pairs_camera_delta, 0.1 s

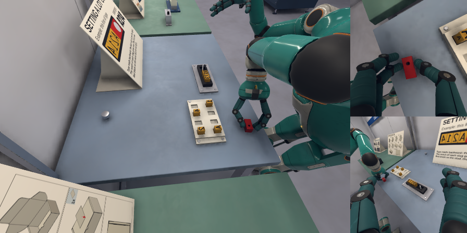R 220 -430 701, -55 76 -33, -77 -31 56, 126, tips 0 -75 146, 12 74 147, -12 74 147. L 251 26 586, 1 95 32, -92 -12 38, 25, tips 0 20 145, 12 -27 146, -12 -19 147. Base. Camera 495, 0 -64 -77

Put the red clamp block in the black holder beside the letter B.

L: position x=+0 y=+0 z=+0 grip=-5 thumb thumb_x=+0 thumb_y=-3 thumb_z=+0 index index_x=+0 index_y=+0 index_z=+0 middle middle_x=+0 middle_y=+4 middle_z=+0 | base forward=+0 left=+0 turn_left=+0.0
